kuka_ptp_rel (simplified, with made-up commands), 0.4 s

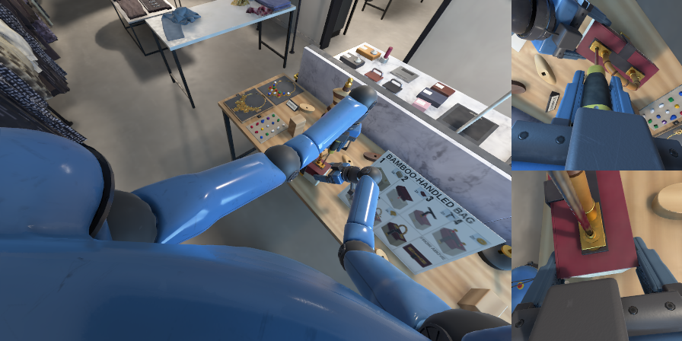R joints 8 18 71 43 -76 -76, 613 -146 942, 32 62 -72, 88 -47 0, 83. L joints -33 58 45 0 -104 -150, 621 -133 1127, 0 1 -100, 5 100 1, 31. Torso joints 810. Base. Head 18 60. Camera 93 20 1719, 48 15 -87, 31 -95 0

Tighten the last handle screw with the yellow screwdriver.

R: PTP_REL {A1 -0.01, A2 -0.06, A3 0.13, A4 -0.02, A5 -0.03, A6 0.04}
R: GRIP(78.0)
L: PTP_REL {A1 -0.06, A2 0.32, A3 0.84, A4 -0.13, A5 -1.28, A6 6.45}
L: GRIP(0.3)
